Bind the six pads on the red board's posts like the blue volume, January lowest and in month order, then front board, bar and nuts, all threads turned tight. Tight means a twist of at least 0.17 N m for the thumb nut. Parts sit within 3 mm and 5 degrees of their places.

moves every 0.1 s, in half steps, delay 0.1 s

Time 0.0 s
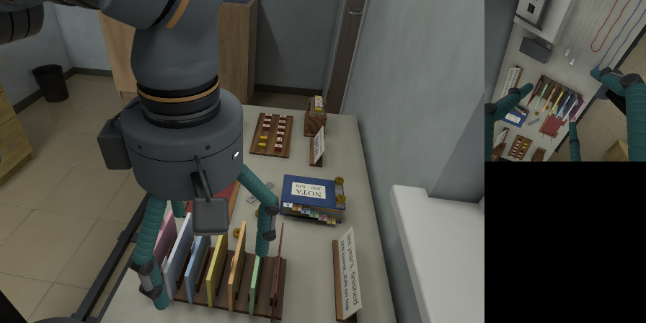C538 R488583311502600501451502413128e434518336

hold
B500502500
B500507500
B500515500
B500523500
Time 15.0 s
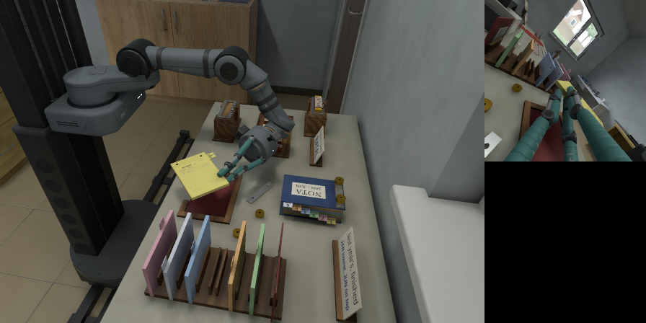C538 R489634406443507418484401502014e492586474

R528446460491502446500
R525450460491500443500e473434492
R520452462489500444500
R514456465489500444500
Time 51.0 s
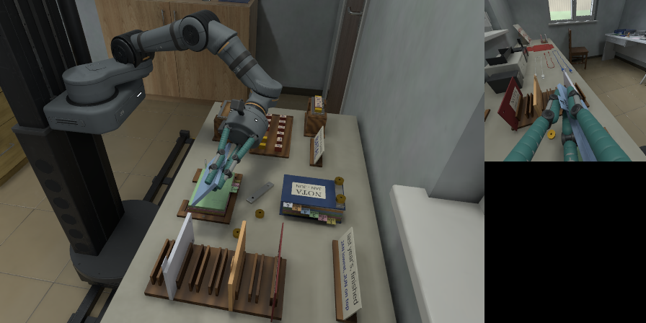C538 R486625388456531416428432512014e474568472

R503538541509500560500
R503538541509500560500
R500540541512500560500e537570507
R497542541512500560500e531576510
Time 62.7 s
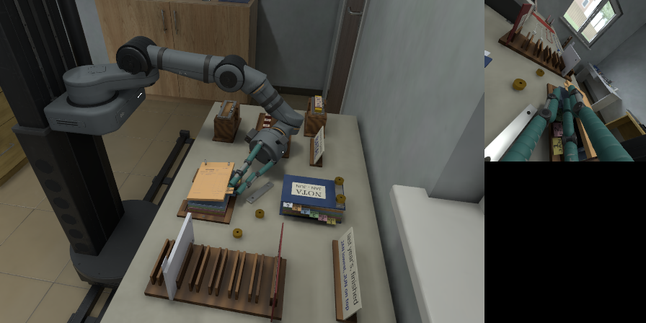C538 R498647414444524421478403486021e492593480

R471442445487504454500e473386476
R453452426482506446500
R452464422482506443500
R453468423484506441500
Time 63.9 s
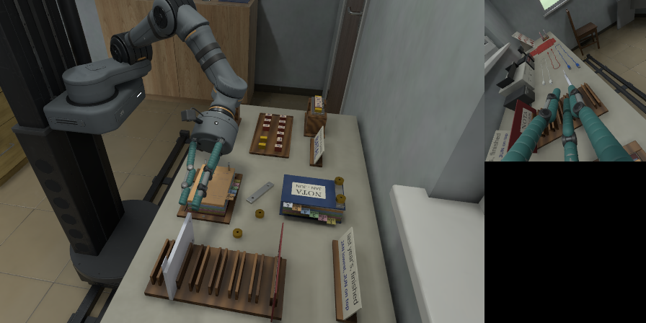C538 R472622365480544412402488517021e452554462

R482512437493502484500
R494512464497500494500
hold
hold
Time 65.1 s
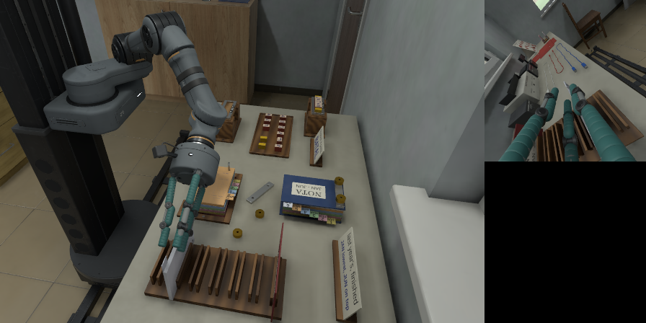C538 R467633347483543411402500518030e452567450

R497548473
R498526486
Re494512503
R500500500
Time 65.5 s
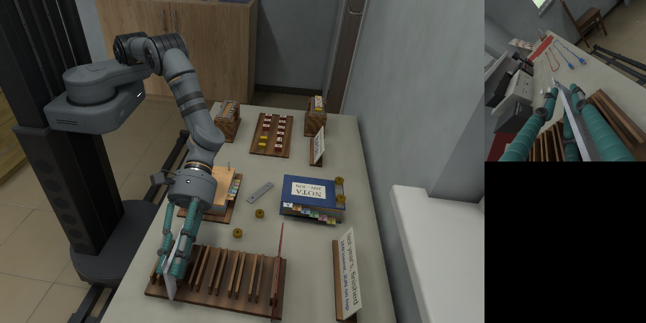C538 R467642342484542411402500518030e453572446

hold
R501500499500500500470
R500500500
hold
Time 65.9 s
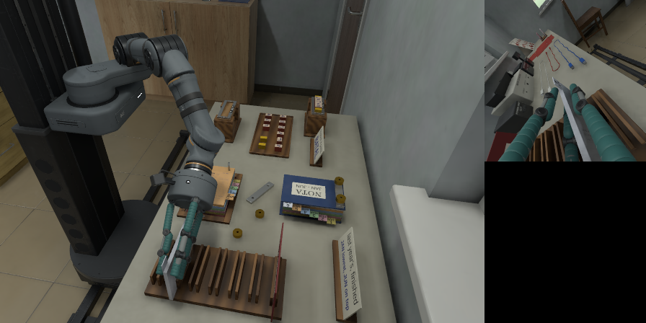C538 R467642342484542411402500518030e452573446

hold
hold
hold
hold
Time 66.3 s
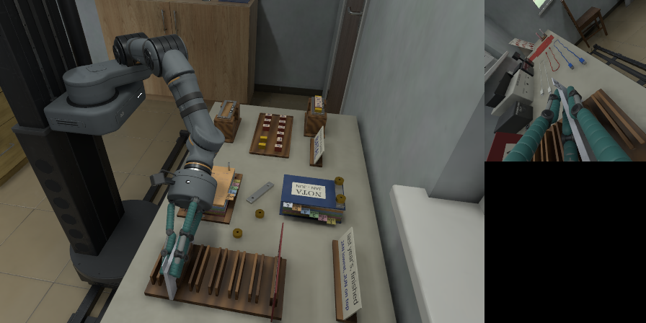C538 R466642343484542411402500518015e452573446

hold
R501496501
R501478504
R502456511
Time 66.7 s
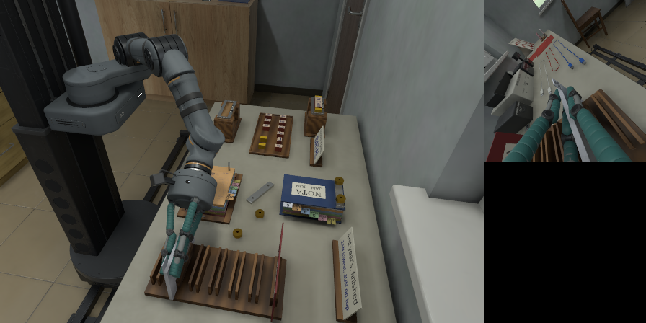C538 R467641343484542411402500518014e452572447

R505432523
R507420537500500503500
R515432560504500519500
R523454577506500536500
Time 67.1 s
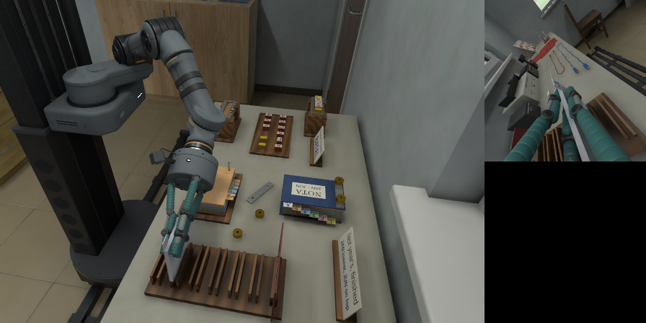C538 R468628348484542411402500517014e451562452

R528484577510502548500
R529506572511502556500
R526520566509502560500
R526524566509500560500
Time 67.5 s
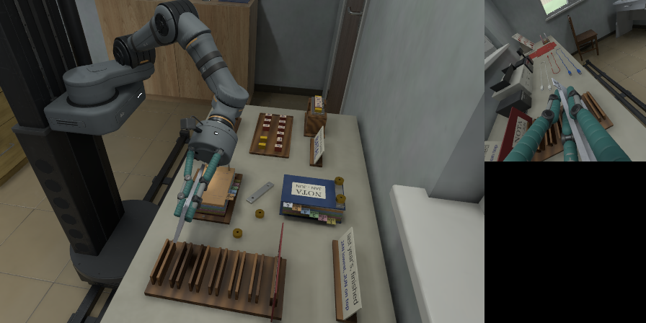C538 R474623366468539414409461516014e464559461

R526524566511500558500
R523524566511502558500
R522526564511500558500
R522528567511500558500e553568525
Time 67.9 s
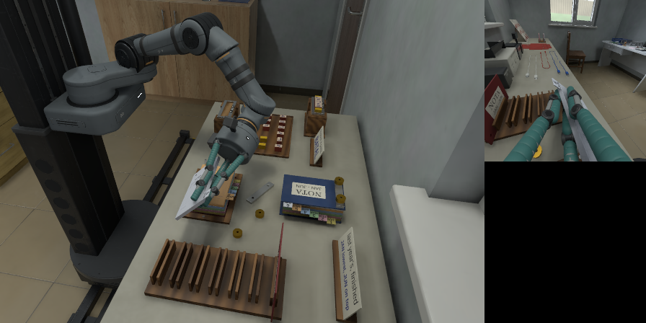C538 R479629381453528416436424511014e478569464

R519528567511500558500
R519528567511500558500
R515532566511500558500
R512538563509498554500
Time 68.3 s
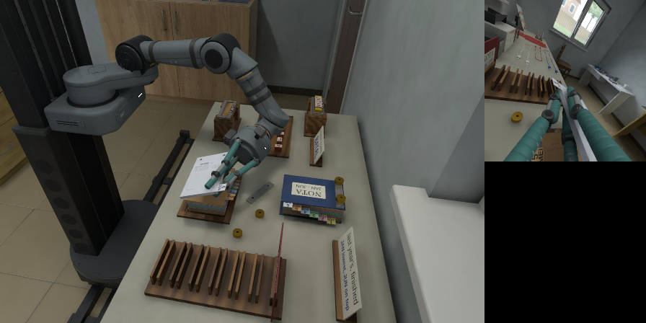C538 R484635396444511418475403504014e488585470

R508544544506498538500
R503546524503500521500
R498530507
R500510500501500501500
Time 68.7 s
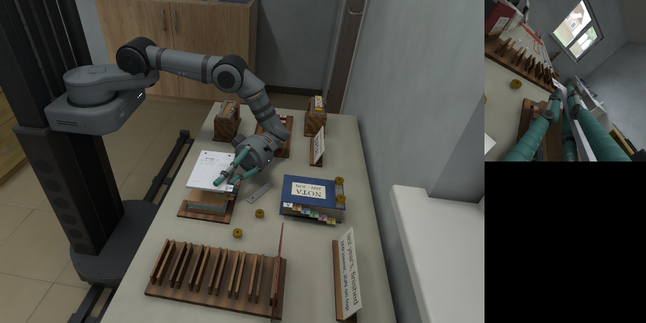C538 R485645405443500418500400500014e491599473

hold
hold
R497502500
R494506500501502499500
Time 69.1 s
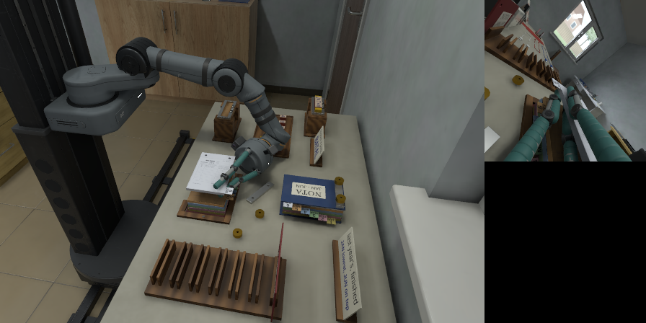C538 R485645404443500418500400500014e491599473

R496510498500502497500
R499510499497500494500
R500506500495500488500
R500502500491500484500
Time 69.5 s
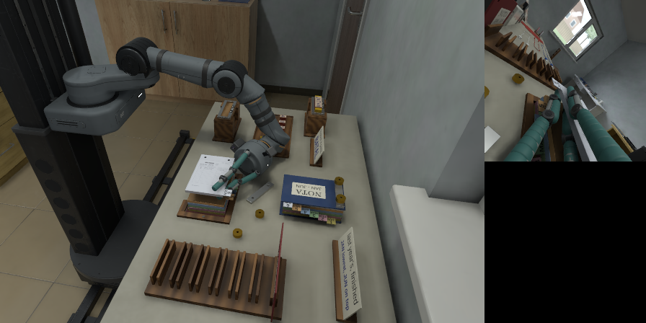C538 R484647404442501418497400501014e491600473

R500500500
R500500500499500496500
hold
R500498500500500500500
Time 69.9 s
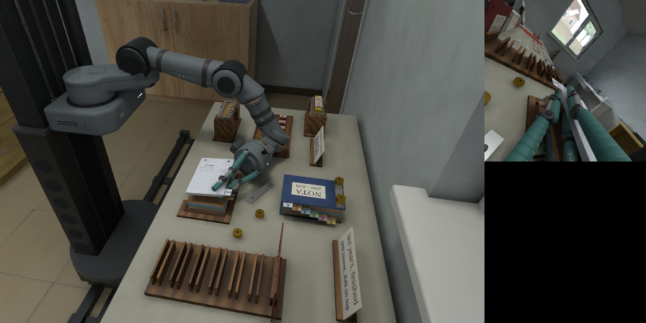C538 R484647404442502418489401505014e491599473

R500500500500500500510
R500500500500500500507
hold
hold
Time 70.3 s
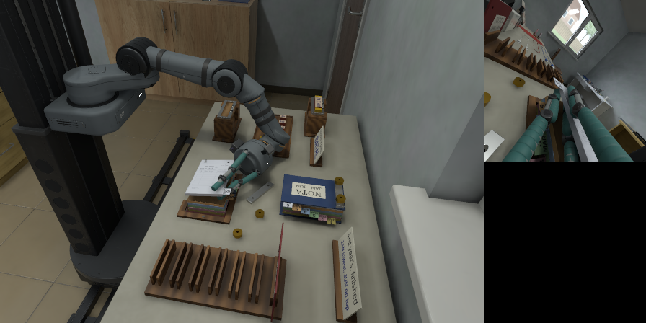C538 R484647404442502418489401505021e491599473

R504500502500498500500
R518502508501494499500
R538504514504490499500e496504525
R552506520509486495500
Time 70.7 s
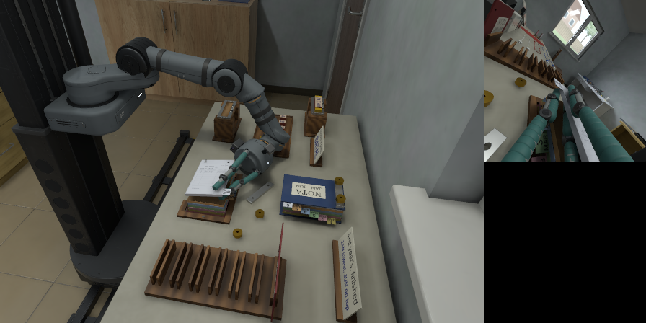C538 R486647405444503417489401504021e491599474

R556502519513484491500
R552476506512488486500
R541450489505496479500
R535448459498502463500
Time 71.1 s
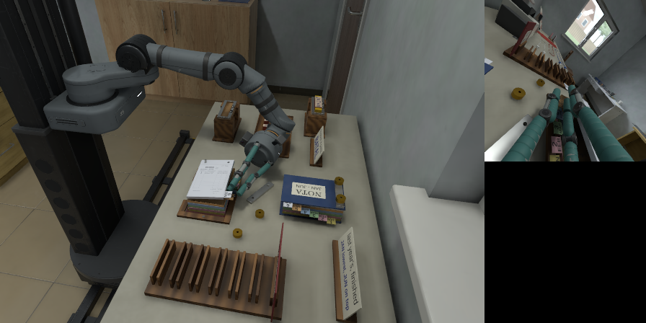C538 R497646408453513413483402495021e491594480

R532456432493504449500
R530462418491506443500e486468456
R530464418491506443500e483478458
R531464419491506443500
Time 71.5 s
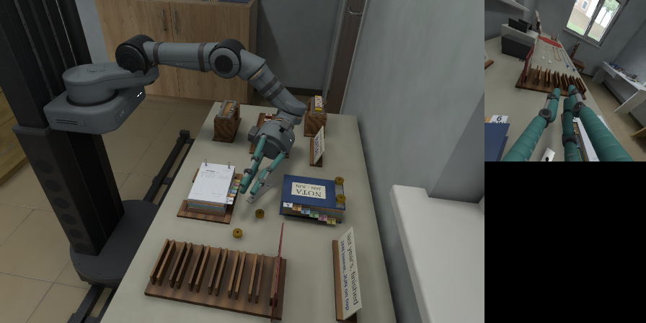C538 R506635393458527414445416501021e488584470

R534462419489506442500
R533464418489506442500
R533464418489504442500
R533464418489504442500
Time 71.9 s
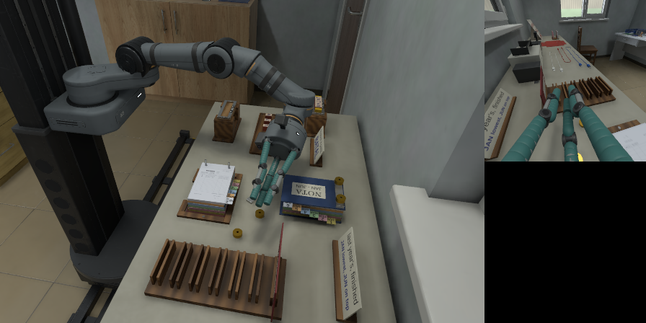C538 R513626375467537413415448510021e485580460

R533466418491504443500
R530474409491504446500e488512449
R526484405490504452500e488522443
R513500417494502467500e491524446
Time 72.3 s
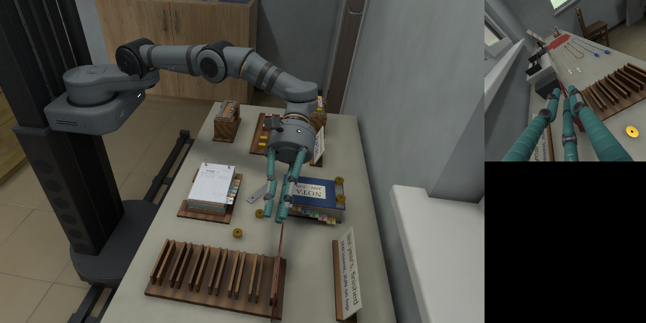C538 R519620358478542412403484516021e484580452

R504514436498500483500e492524456
R501512466
R502506490
hold
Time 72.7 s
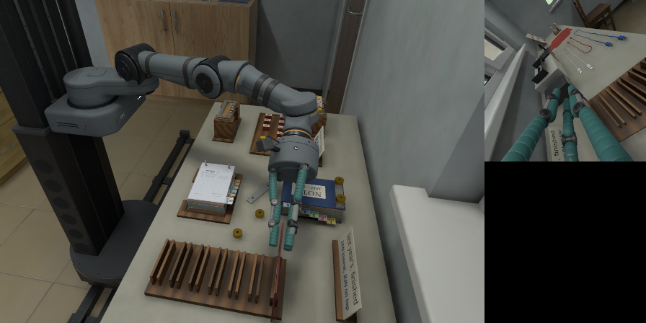C538 R520621344484542411402501518021e482585442

hold
hold
hold
R501502501
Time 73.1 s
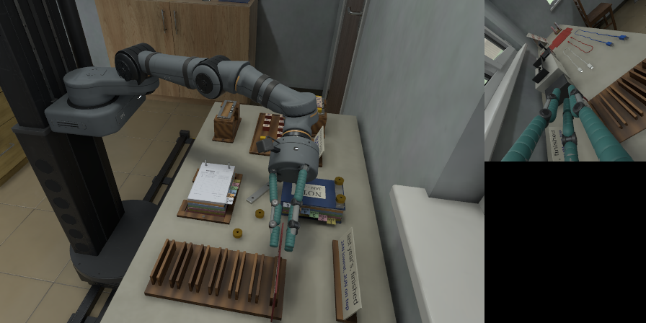C538 R520621344484542411402501518021e482585442

hold
R500502500
hold
hold
hold
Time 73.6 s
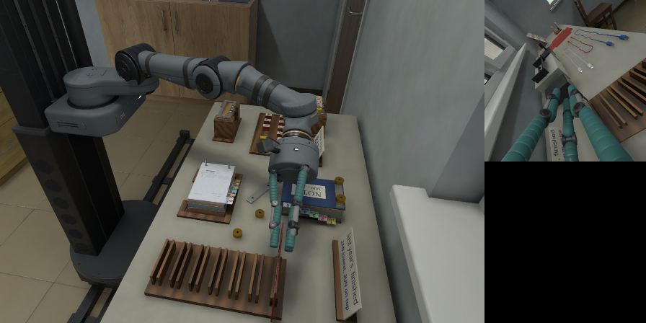C538 R520621344484542411402501518021e482585442

R498522489500500500503
R495544477
R494560464
R494564462
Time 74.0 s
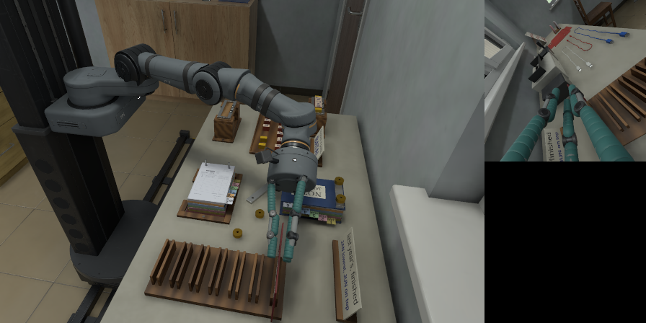C538 R519629340484542411402501518024e482590438

R494558464
R495544472
R499524484
hold
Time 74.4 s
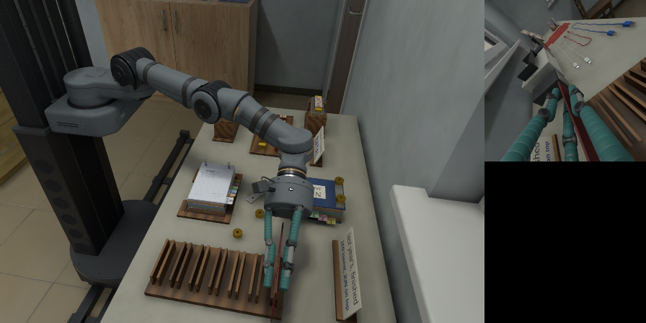C538 R518639334484542411402501518024e482598432

hold
hold
hold
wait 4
R499498499501500501476
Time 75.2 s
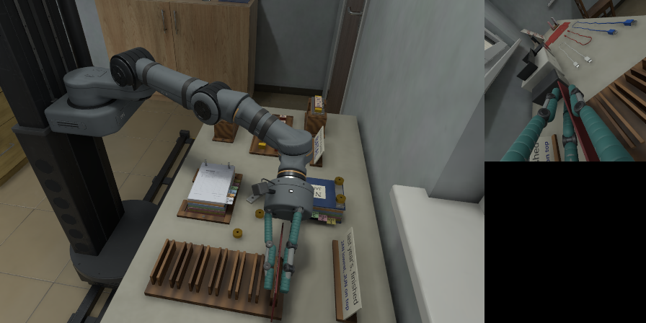C538 R518639334484542411402501518024e482598432

hold
R500500500
hold
hold
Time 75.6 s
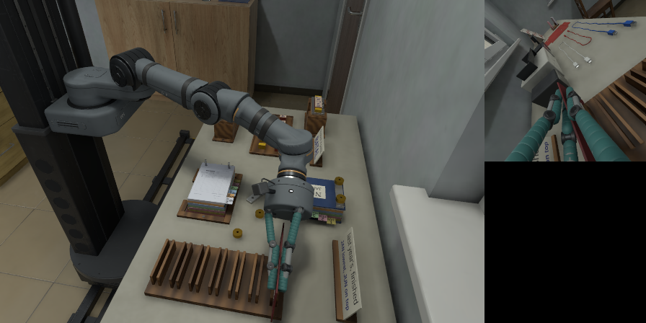C538 R518639334484543411402500518009e482597432

hold
hold
hold
R501488501
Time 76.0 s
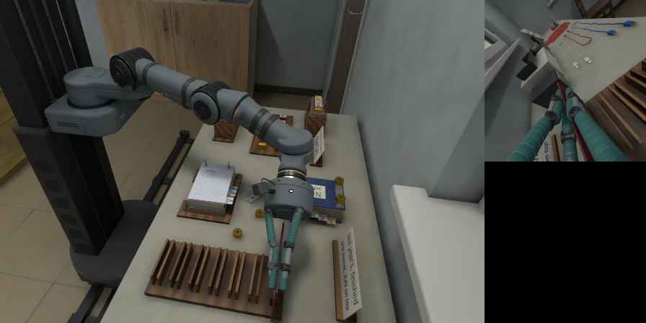C538 R518639334484543411402500518007e482597432

R503468506
R505442517e501466521
R505422531
R501424554501500507500
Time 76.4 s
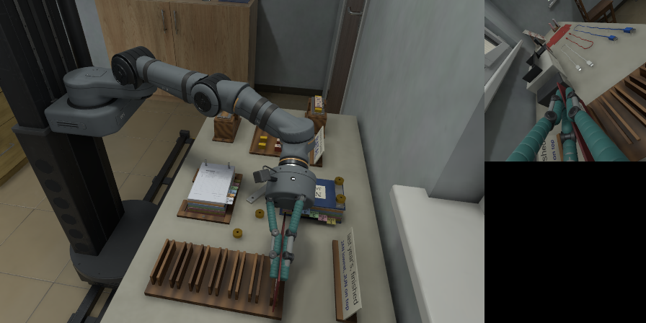C538 R519630336484543411402500517007e482593434

R487442577503500527500
R476470588507502546500
R466500587509502554500
R462520579511502558500
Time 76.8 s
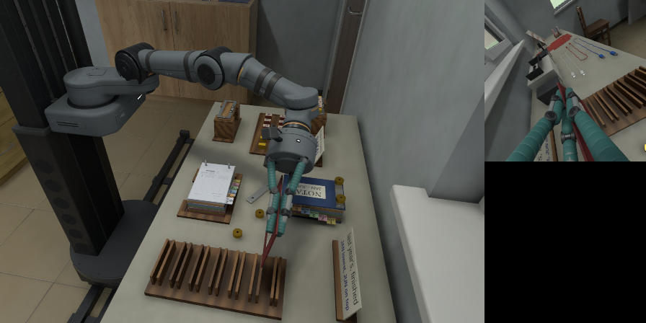C538 R516619353476541412404477516007e483580445

R458526578511502561500
R458528581511502561500
R455530580511504561500e519524535
R453532582511504561500e516528537
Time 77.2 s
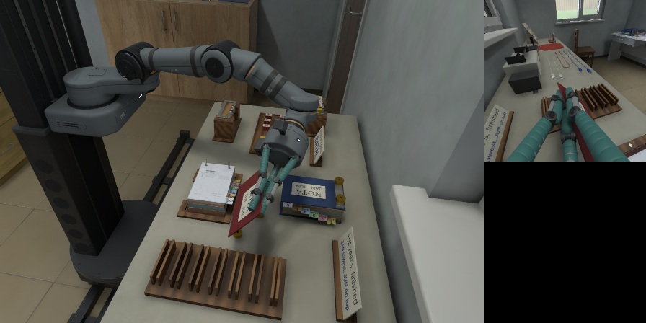C538 R506626372457531415428432512007e487581456

R453534582511502561500e517532539
R450534582511502561500
R449536583511502561500
R448538582509502560500
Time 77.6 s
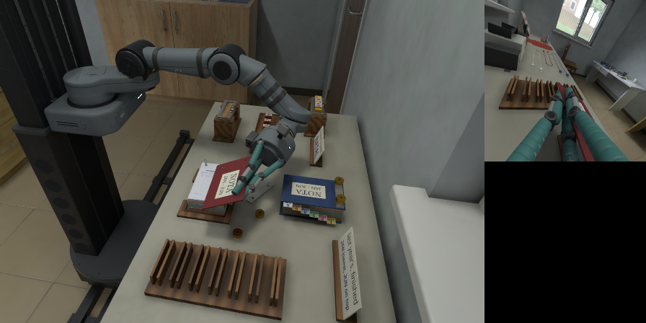C538 R496633390446515417465406505007e490586465

R448540579511502558500
R455544564508502547500
R473550539505502528500
R485542516502502511500
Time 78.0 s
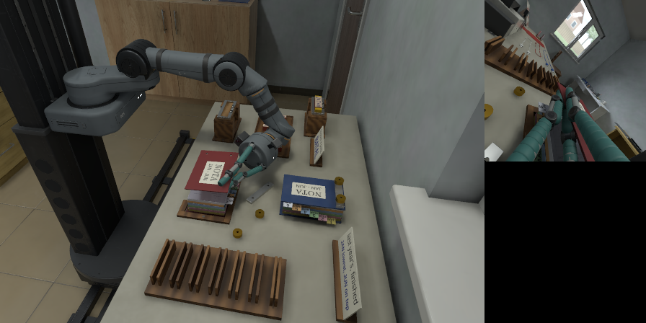C538 R487642404443500418499400500007e492597472

hold
hold
R500500500
R500502500501500501500
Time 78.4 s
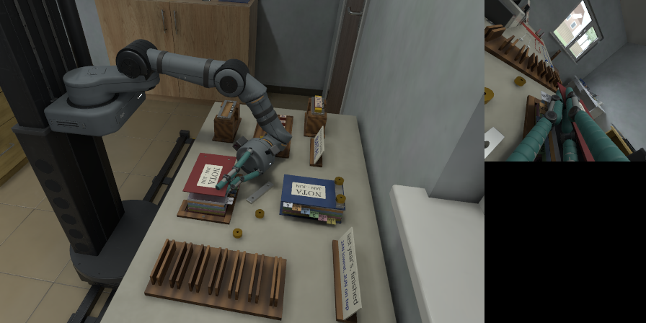C538 R486645404443501418499400500007e492599472

hold
hold
R500504500
R499508499499502499500
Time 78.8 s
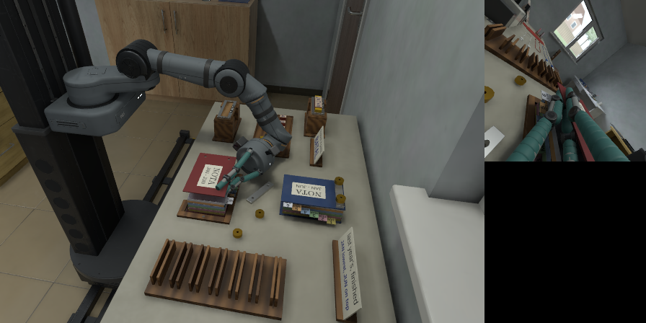C538 R486646404443500418500400499007e492599472

R499504499493502493500
R499498499488500487500
R499496501485500484500
R499496501489500485500
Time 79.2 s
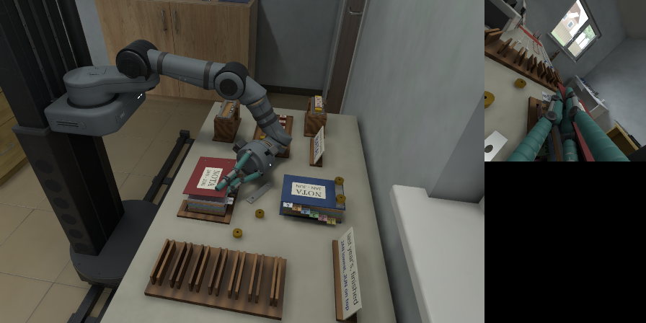C538 R486646404442499419491401507007e492601472

R500498500495500491500
hold
hold
hold
R500500500500500500510
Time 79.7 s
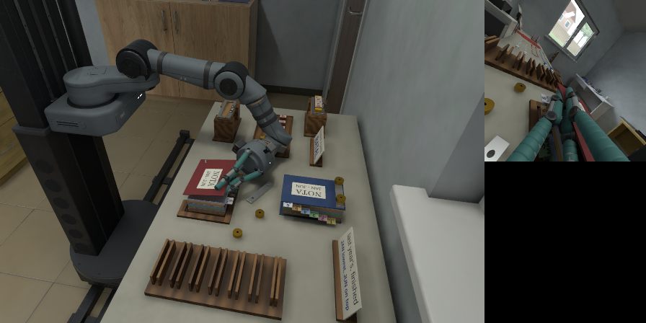C538 R486645404442499419487401510007e492600472

R500500500500500500508
hold
hold
R513502499500496500500
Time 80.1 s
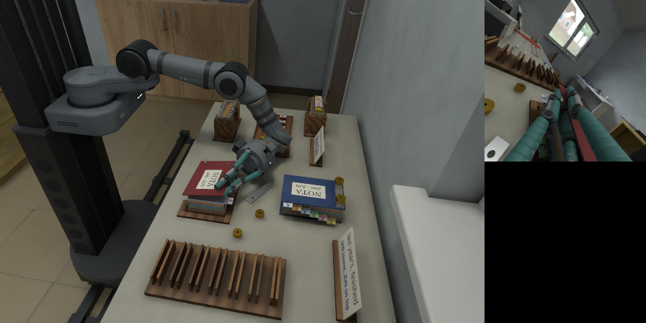C538 R486645404442499419487401510015e492600472

R538504494504488499500
R557498491509484495500
R563484488510486490500
R554478496512494472500e498452513
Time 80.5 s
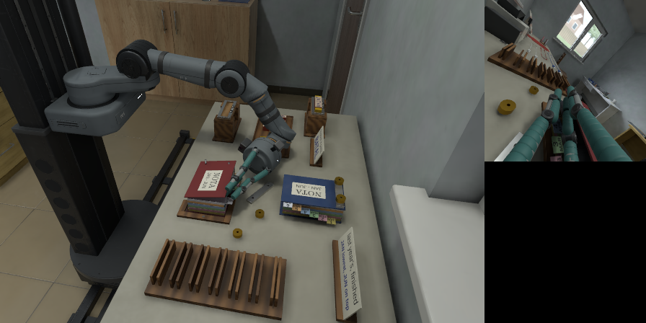C538 R495645403449504414484401504015e493599473

R536482510518506443500e488414514
R523486522521516420500e474388513
R520490525523524413500
R522496526524532417500
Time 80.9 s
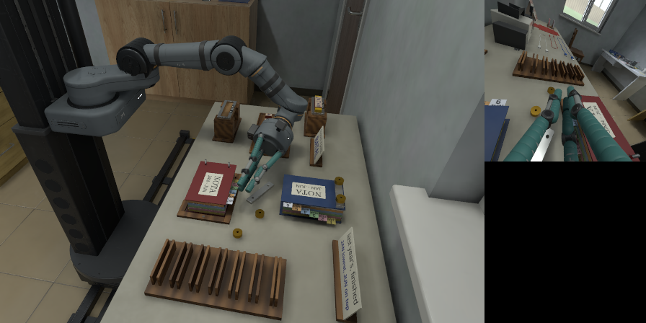C538 R503641406455544423435424495015e488577475

R522496526525538422500
R522496526528544425500
R523494528531552428500
R523494528535556435500e459460462
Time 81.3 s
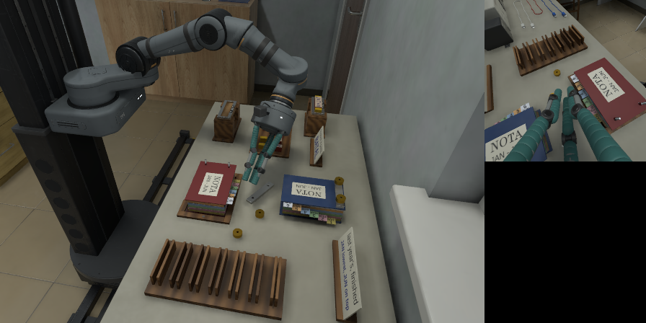C538 R508640412470580449405472513015e479562471

R523496528539560442500e462472453
R522496529541564448500e467480446
R523500528545566455500e470492441
R519518523539554466500
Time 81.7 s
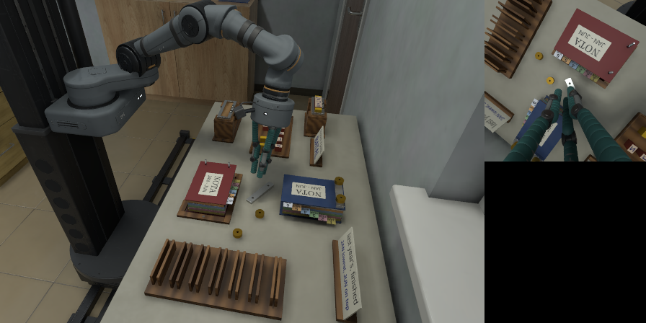C538 R513639417488597481413499548015e473558463

R512546516528534480500
R505550512515518489500
R501526504
hold
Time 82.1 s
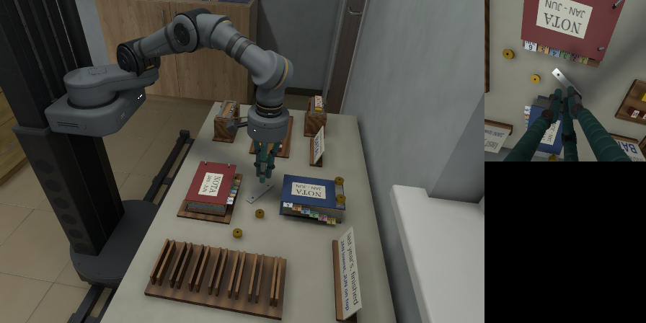C538 R516646420500600500426500568015e470561456

hold
R500502500
hold
hold
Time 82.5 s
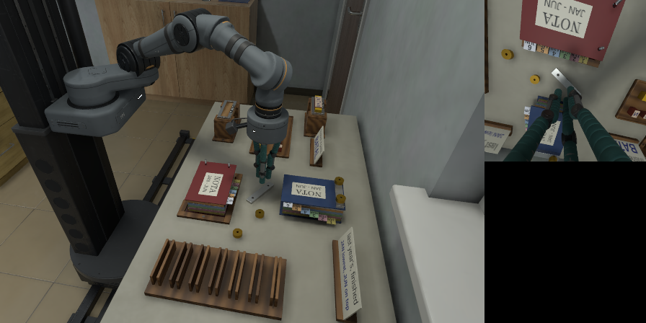C538 R516646420500600500426500567015e470561456

R499502501
hold
hold
hold
R501518501500500500531
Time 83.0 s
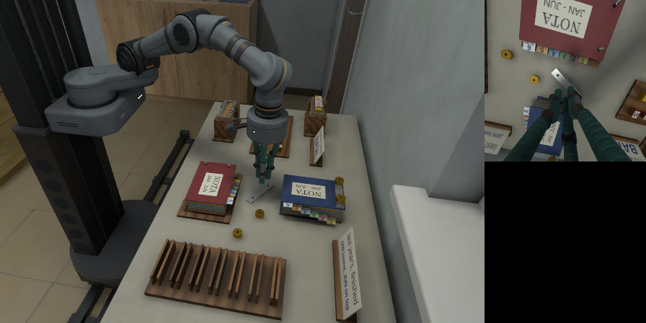C538 R515647420500600500426500567015e470561456

R503538500
R503550500
R501552499501500499500
R500542500
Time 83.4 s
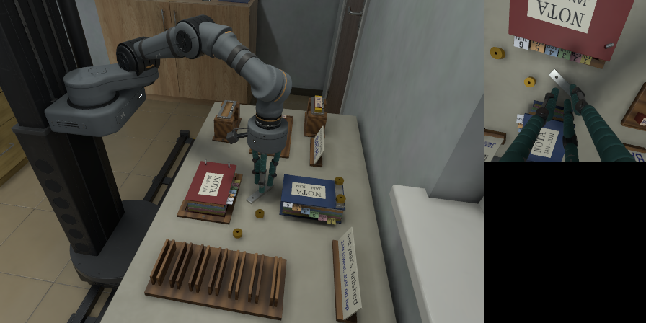C538 R516657421500600500426500567037e471566455

R499530499
R500514500
hold
R500500500
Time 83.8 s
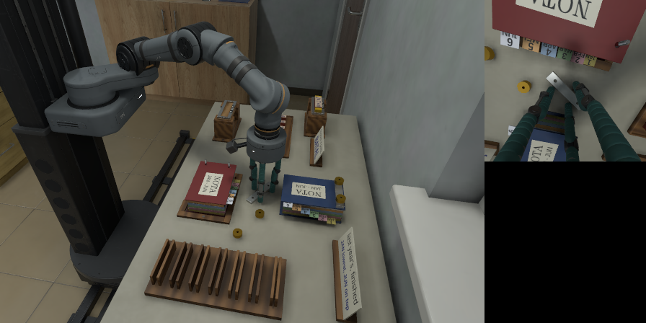C538 R516661420500600500426500567046e471568455

hold
R500500500500500500476
hold
hold
hold
